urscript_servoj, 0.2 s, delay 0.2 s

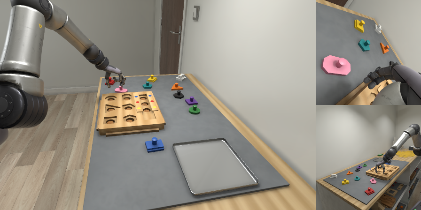R joints 146 -5 -9 99 -40 -32 88, 543 -264 882, 0 0 -100, 52 -86 0, 47, tips 12 11 104, 20 70 105, 5 70 105, -9 34 55. Torso joints 642. Base. Camera -307 -514 1250, 88 4 -48, 6 -100 3
servoj([2.5484, -0.0915, -0.1638, 1.7254, -0.7055, -0.5667, 1.5286])
rq_move(107)
set_thumb([0.012, 0.011, 0.104])
set_index([0.020, 0.070, 0.105])
set_middle([0.005, 0.070, 0.105])
set_ring([-0.009, 0.034, 0.055])
set_torso([0.642])
set_base([0.000, 0.000, 0.0000])

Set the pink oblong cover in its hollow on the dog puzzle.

servoj([2.4000, 0.0681, -0.0961, 1.4700, -0.7742, -0.5199, 1.2525])
rq_move(139)
set_thumb([0.013, 0.016, 0.104])
set_index([0.020, 0.066, 0.105])
set_middle([0.005, 0.067, 0.105])
set_ring([-0.009, 0.034, 0.054])
set_base([0.000, 0.000, 0.0004])
